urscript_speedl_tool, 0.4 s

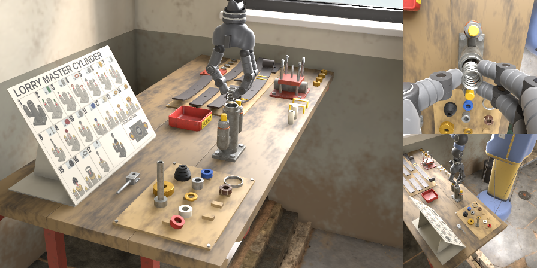R 89 440 1271, 0 100 2, 92 0 -39, 16, tips 0 -20 176, 15 19 178, -15 19 178. Base. Camera 629, 1 41 91, 100 -2 0

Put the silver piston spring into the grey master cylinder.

speedl(in_tool([0.000, 0.000, 0.013, 0.00, 0.00, 0.00]), a=5)
rq_move(253)
set_thumb([0.000, 0.000, 0.000])
set_index([0.000, 0.000, 0.000])
set_middle([0.000, 0.000, 0.000])
set_base([0.000, 0.000, 0.000])
